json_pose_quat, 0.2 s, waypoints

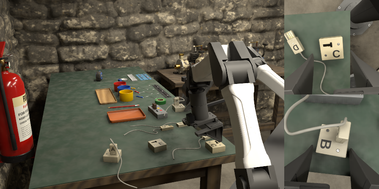R 627 -332 835, 33 49 -81, 82 -58 -2, 75. L 318 -36 883, -11 -16 -98, -82 58 0, 75. Camera -67 871 1357, 59 -74 -31, -79 -62 -3
{"right": {"position": [0.627, -0.332, 0.835], "rotation": [0.151, -0.845, -0.436, -0.272], "gripper": 0.075}, "left": {"position": [0.318, -0.036, 0.883], "rotation": [0.085, 0.456, -0.885, 0.045], "gripper": 0.075}}

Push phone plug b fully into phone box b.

{"right": {"position": [0.617, -0.344, 0.836], "rotation": [0.153, -0.844, -0.438, -0.270]}, "left": {"position": [0.315, -0.036, 0.863], "rotation": [0.083, 0.460, -0.883, 0.045]}}
